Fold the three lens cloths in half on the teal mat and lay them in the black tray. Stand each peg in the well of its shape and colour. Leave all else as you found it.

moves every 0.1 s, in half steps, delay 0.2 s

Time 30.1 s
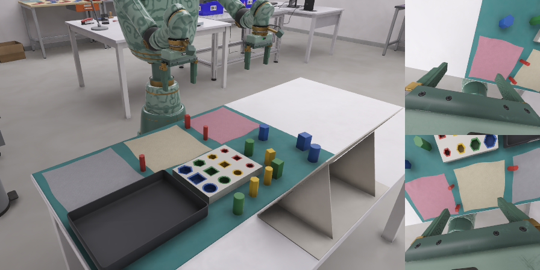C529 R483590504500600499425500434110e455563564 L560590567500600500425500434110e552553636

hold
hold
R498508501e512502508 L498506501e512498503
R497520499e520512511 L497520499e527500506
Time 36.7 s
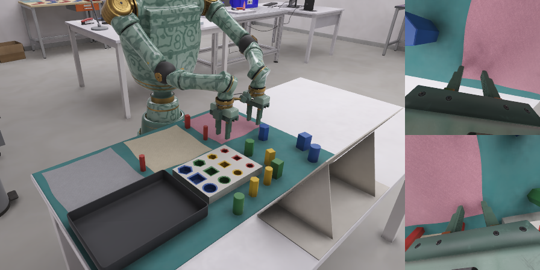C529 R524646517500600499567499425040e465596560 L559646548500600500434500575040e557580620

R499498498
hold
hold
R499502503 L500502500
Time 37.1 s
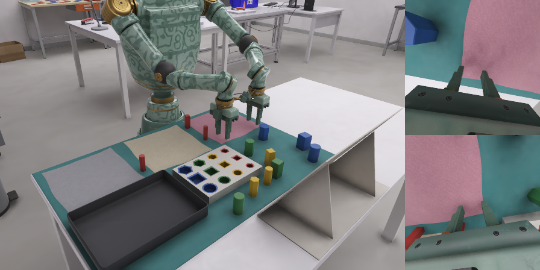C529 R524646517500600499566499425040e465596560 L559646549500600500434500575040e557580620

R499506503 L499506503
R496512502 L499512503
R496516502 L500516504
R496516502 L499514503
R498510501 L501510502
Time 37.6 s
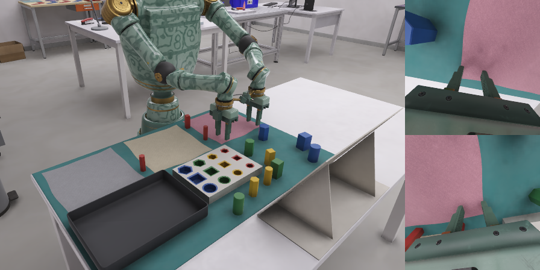C529 R523648517500600499567499425040e464596560 L559648549500600500434500575040e556581620

R497506499 L500506500
hold
hold
R498506501500500500494 L500502500500500500494
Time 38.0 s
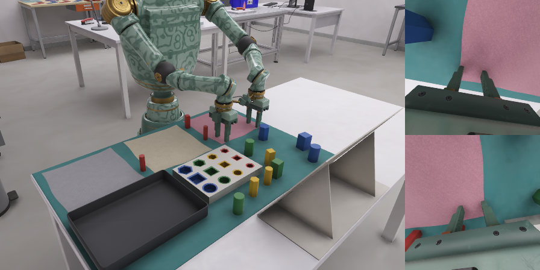C529 R523649517500600499567499425040e464596561 L559650549500600500434500575040e556582620

R498504501500500500490 L500502500500500500490
hold
hold
R497504499500500500493 L499502503500500500493
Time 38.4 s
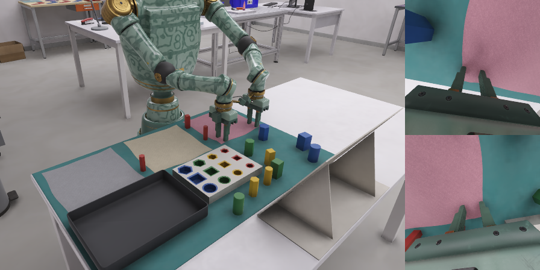C529 R523649518500600499567499425031e464596561 L559650549500600500434500575031e556582620

hold
hold
hold
R497504499501500502494 L500502500501500502496
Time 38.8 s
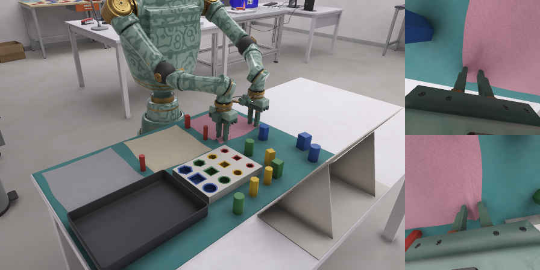C529 R523649517500600499567499425025e464596561 L559650549500600500434500575024e556582620

hold
hold
R498504501
R498504501500500500495 L499502503500500500494
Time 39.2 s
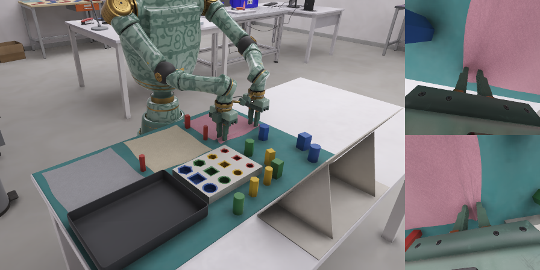C529 R523649517500600499567500425019e465596560 L559650549500600500434500575020e556582620

hold
hold
hold
R498504501500500500494 L498502501502500499495
hold
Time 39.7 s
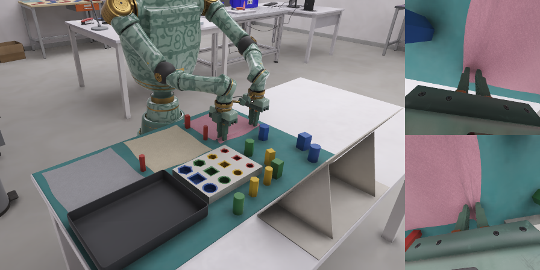C529 R523649517500600499567499425015e464596561 L559650549500600500434500575014e556582620

hold
hold
R498504501501500502495 L498502501500500500495
hold
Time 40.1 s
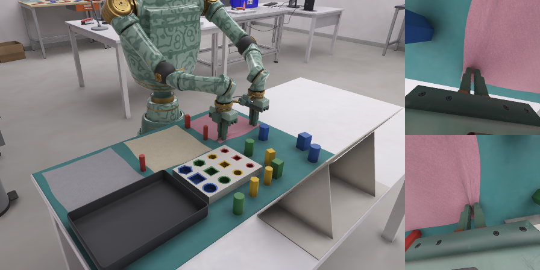C529 R523649517501600499567499425008e464596561 L559650549500600500434500575009e556582620

hold
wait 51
L499496503
L497492503501500502530
L497490503
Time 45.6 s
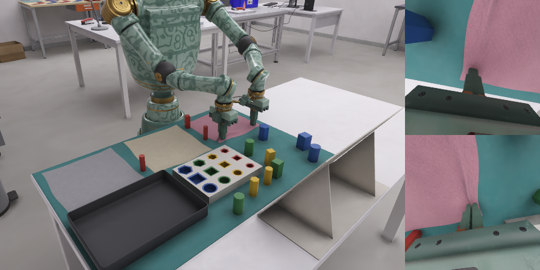C529 R523649517500600499567499425002e465596561 L559650549501600500434500575000e556582620

L497492503500500500535
L497496503
L495500504
L497502503
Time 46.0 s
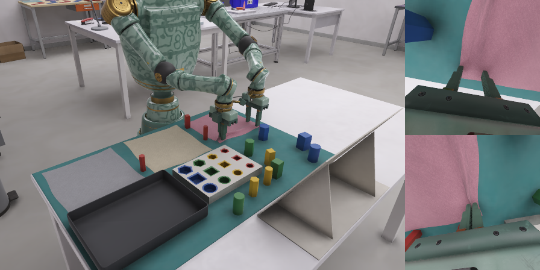C529 R523649517500600499567499425002e465596561 L559648550500600500434500575044e557581621

L497504503
L498506501
L498510501
L500510500
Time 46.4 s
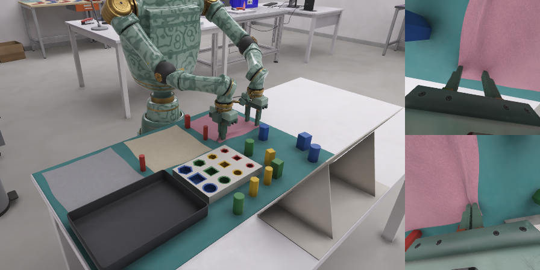C529 R523649517500600499567499425002e465596561 L558649551500600500434500575044e557582622

L500510500
hold
hold
L500508500500500500495
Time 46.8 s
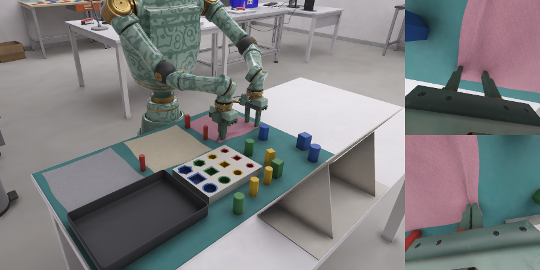C529 R523649517500600499567499425002e465596561 L558650551500600500434500575044e557582621

hold
hold
hold
L500508500501500502495
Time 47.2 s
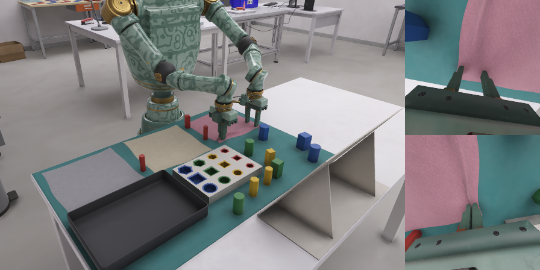C529 R523649517500600499567499425002e465596561 L558650551501600500434500575040e557582621

hold
L500510500500500500495
hold
L500508500500500500495
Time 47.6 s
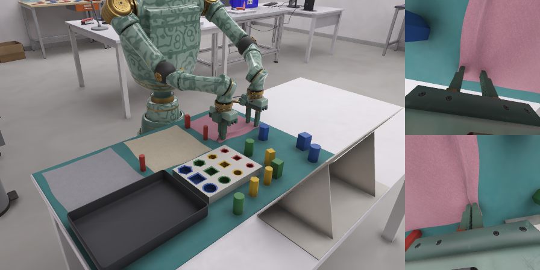C529 R523649517500600499567499425002e465596561 L558650550500600500434500575032e556582621

hold
L502508499501500502494
hold
L501510502500500500496
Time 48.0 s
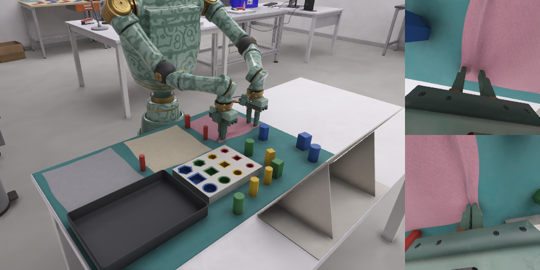C529 R523649517500600499567499425002e465596561 L558650550500600500434500575024e556582621

L501510502
L501508502500500500494
hold
L502510499500500500495
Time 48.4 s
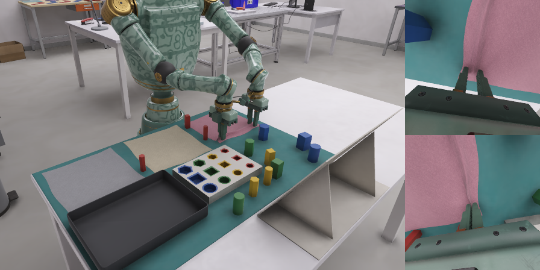C529 R523649517500600499567499425002e465596561 L559650550500600500433500575017e556582621

hold
L502508499500500500493
hold
hold
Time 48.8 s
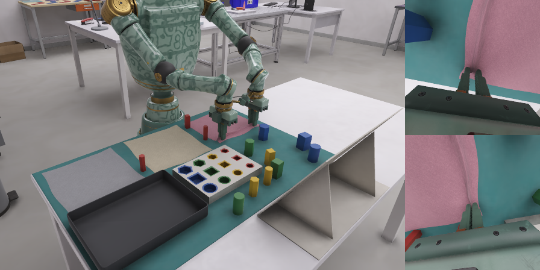C529 R523649517500600499567499425002e465596561 L559650550500600500433500575004e556582620

L502510499
hold
hold
L502508499500500500495
hold
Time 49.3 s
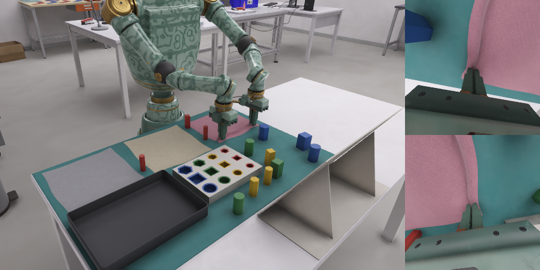C529 R523649517500600499567499425002e465596561 L559650550500600500433500575003e556582620

hold
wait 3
R496498502499502498500 L501502502
R495492502 L499494503497500497500
R495480504496500495500e480514500 L496480506494500496500
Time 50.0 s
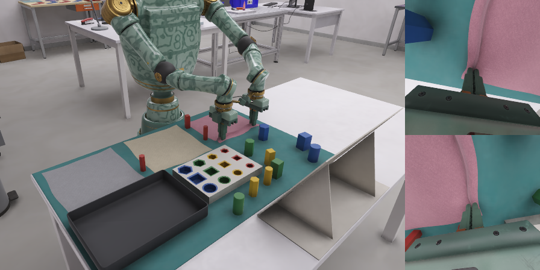C529 R523649517500600499567499425002e465596561 L559650549500600500433500575002e556582620

R492470508493500494500e472518495 L493468510493500494500
R490466511493500494500e470522500 L490464513493500494500
R487466515493500494500e473522508 L487466515493500494500
R486468517493500494500e472520510 L487468519493500494500
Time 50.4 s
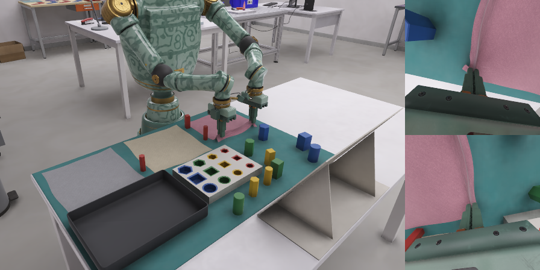C529 R522645518503600496566495425002e460599561 L558646550503600496433505574002e559582624

R483468521493500494500 L483468521493502494500
R479470522493500494500 L480470524493500494500
R477474523493500494500 L480474524495500493500
R478478525493500494500 L478478525495500493500
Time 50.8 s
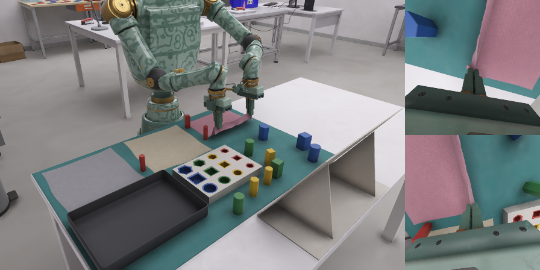C529 R519638522508599490566487426002e455604563 L555639554508599490434512574002e563581630

R476480526493500494500 L477480528492500492500
R474484526492500492500 L477484528492500492500
R475488528490500493500 L478488529492500492500
R475496528490500493500e463520525 L476496530492500492500
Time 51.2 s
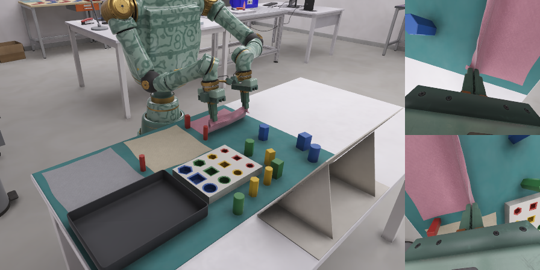C529 R514633527513598485565480427002e448608566 L550634559513598485435520573002e566581636

R473502527490500493500 L474502531492500491500
R473508527490500493500 L476508530492500491500
R474512526490500493500 L476512530492500492500
R475516528492500492500 L477516528492500492500
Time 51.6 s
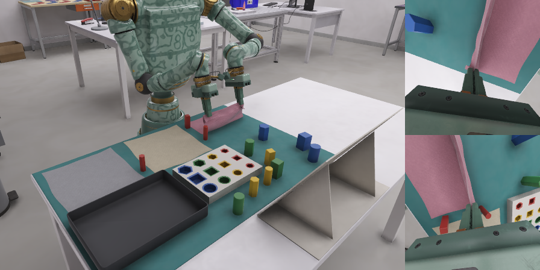C529 R508632534520595477563470429002e438613575 L545633566520596478437530571002e567584643

R476520526493500494500e453512532 L479520527492500492500
R476522524491500495500e452508525 L479522527492500492500
R477524523491500495500e454506535 L481524526492500492500
R479526522492502492500e455504542 L482528523492500492500
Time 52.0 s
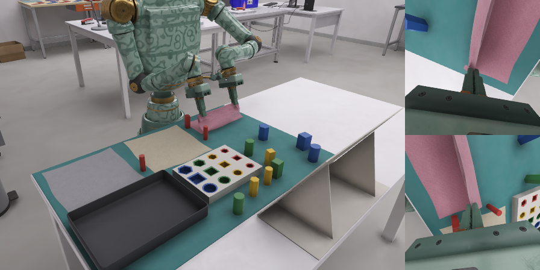C529 R504635539524593473562463430002e431615581 L540636571524593473438536570002e566587647

R480528520492500492500 L484530522492500492500
R485530515490500493500 L488530518492500492500
R488528512490500493500 L491528515492500491500
R491522508492500492500 L495522509492498492500
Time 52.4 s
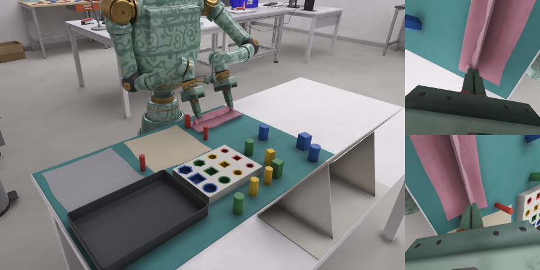C529 R500641544529590468560456433002e421616589 L536641576528590467440543567002e564591652

R495514502494500496500 L496514506496500495500
R497508499 L499508503
hold
hold
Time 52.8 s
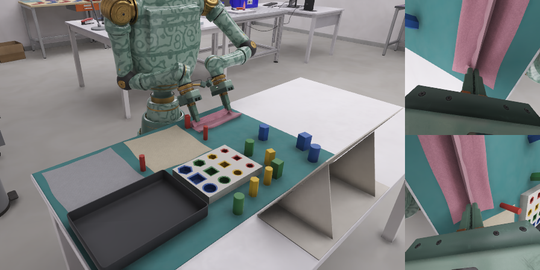C529 R498645546533587463558450435002e415616594 L534646578532587463442549565002e562593654

hold
R496500500502502504505 L501500502503498501510
R495500502505502507511 L499500503506498504511
R495500504510500509500 L496500506513500510500
R494500507515500513511 L492500508515500513522
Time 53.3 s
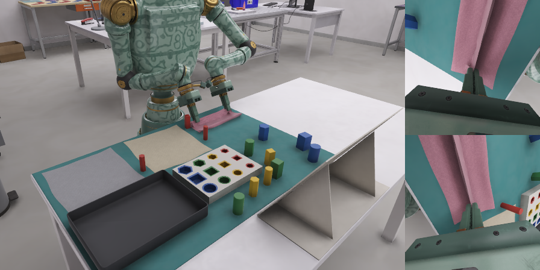C529 R498646546532587463558451435004e415616594 L534647579532587463442549565002e562593655

R491500508518500516500 L491498508517500514500
R491500510520500515508 L491498508518500516517
R493498510517500514500e520502467 L491498508518500516500
R493498510515500513504 L491500510515500513503
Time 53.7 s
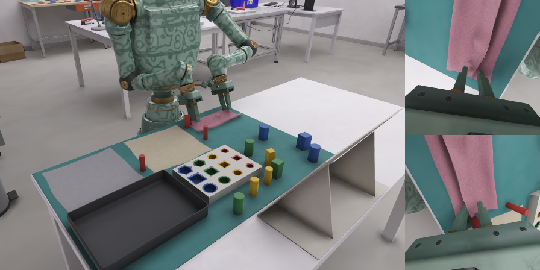C529 R496646548524593472561462431024e419616592 L533647580525593472438537569024e563592653

R494500507511500510500 L494500507511500510500
R495500504510500507500 L497498503508500508500
hold
R498498501501500502500
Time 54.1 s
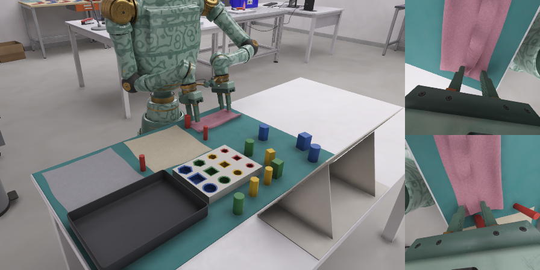C529 R495646549516597482564476427036e423616586 L531647582515597483435523573036e564591651

hold
hold
R500500500503500503500 L498500501503500503500
R499500503507500506500 L496500502507500506500
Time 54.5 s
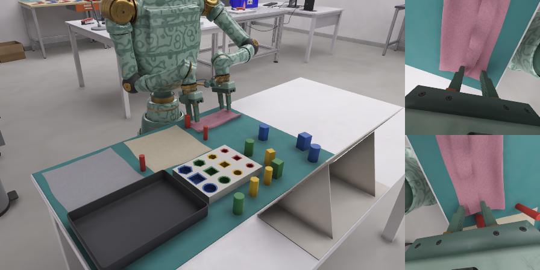C529 R495646550514598484565479427036e424616585 L531646582514598484435521573036e564591651

R499500503510500509500 L496498500510500509500
R500498504514500511500 L496498500514500511500
R500498504517500514500 L495498498517500514500
R501498506518500516500 L495498498517500514500
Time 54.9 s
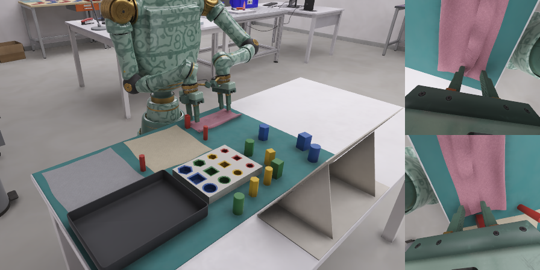C529 R494646550510599488565484426036e426616582 L531646582510599489434515574036e564590649

R498498505518500516500 L493498499518500516500
R498498505517498514500 L493498499518500516500
R498502505516498512500e509486441 L494502501515500515500
R499506507516500512500 L494506501514500511500
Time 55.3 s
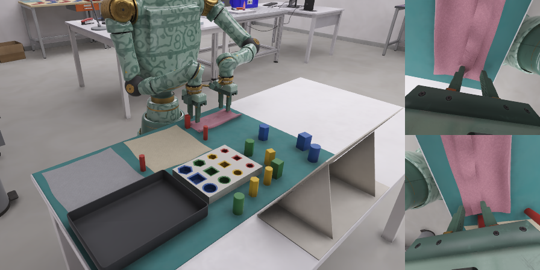C529 R494646551499600500566501425036e430615571 L530646582499600501434499575036e564588644

R498508505513500510500e506490464 L494508501510500509500
R497506503507500506500e502494479 L496508502507500506500
R495504504503500503500 L497504503503500503500
R494500507 L496500506
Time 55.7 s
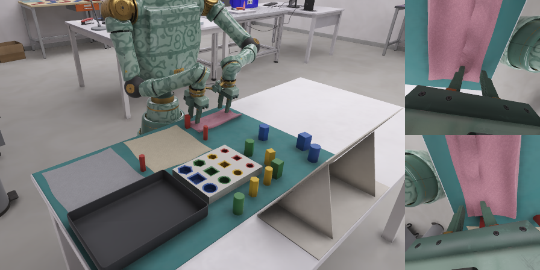C529 R494647552490599511566515426036e432612561 L528648582490599512434485574036e563588641

R493500510 L491500510
R490500513 L488500512
R489500514 L488500512
R490498511 L490500513
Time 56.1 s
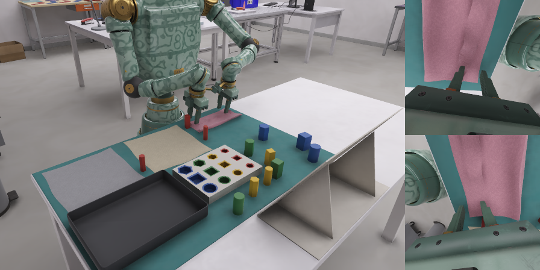C529 R493647553488599513566517426036e431612560 L527648583489599513435483574036e563588641

R492498508 L493500510
R494500507 L494500507
hold
hold
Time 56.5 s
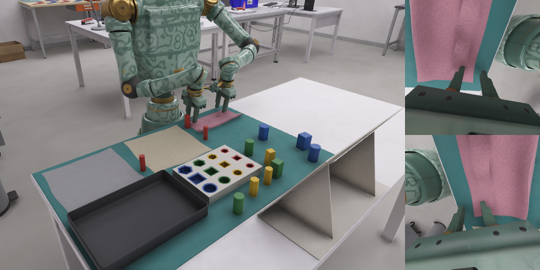C529 R491647556488599512566517426036e428612560 L525648585489599513435483574036e563588642

hold
R500496500499500498503 L500496500500500500503
R500492500497500497506 L500492500497500499506
R499490498497500497500 L500490500497500497500
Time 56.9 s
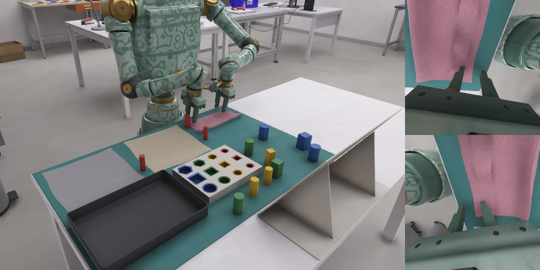C529 R491648556488599512566517426036e428613561 L525648586489599513435483574036e563589642

R501488497496500495505 L501488497496500495505
R505490496494500496500e498498495 L503490497493500494500
R508496492494500496503 L504496494493500494503
R508504492494500496500 L506504493496500495500
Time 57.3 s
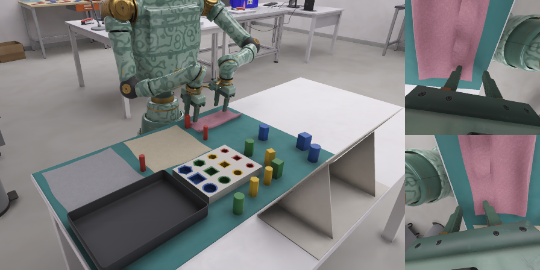C529 R491646556491599510566513426047e427613560 L525646585491599511434486574047e564588643

R506510493 L505510496497500497500
R503514497499500498500 L502514499
R500516500499500498500 L500514500
R498512501 L500512500
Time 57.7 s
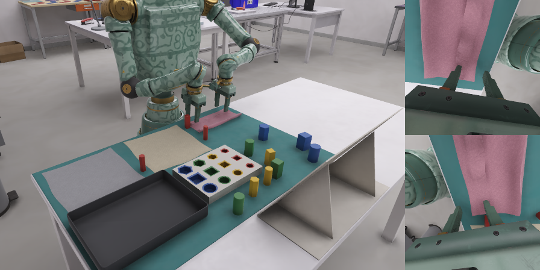C529 R492646554493600506566509426050e428613562 L526647584494600507434491575050e564588643

R500508500 L498508501
hold
hold
hold
